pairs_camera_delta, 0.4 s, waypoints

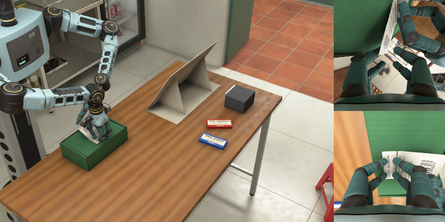R -288 106 1684, 1 79 61, -80 -36 48, 10, tips 18 -12 130, 19 15 131, -19 15 131, -19 -13 130. L -367 50 1707, -31 83 -47, 44 -32 -84, 16, tips 19 16 131, 19 -16 131, -19 -16 131, -19 16 131. Base. Camera 1984, 0 -79 -61

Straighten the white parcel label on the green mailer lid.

R: position x=-1 y=+5 z=+4 rotation rx=+0.3 ry=-0.2 rz=+0.2 grip=+1 thumb thumb_x=+0 thumb_y=-3 thumb_z=+1 index index_x=+0 index_y=-2 index_z=-1 middle middle_x=+0 middle_y=-2 middle_z=-1 ring ring_x=+0 ring_y=+0 ring_z=+1 | L: position x=-40 y=-41 z=+43 rotation rx=+0.1 ry=+0.0 rz=+0.4 thumb thumb_x=+0 thumb_y=+1 thumb_z=-1 index index_x=+0 index_y=+0 index_z=+0 middle middle_x=+0 middle_y=+0 middle_z=+0 ring ring_x=+0 ring_y=+0 ring_z=+0 | base forward=+0 left=+0 turn_left=+0.0
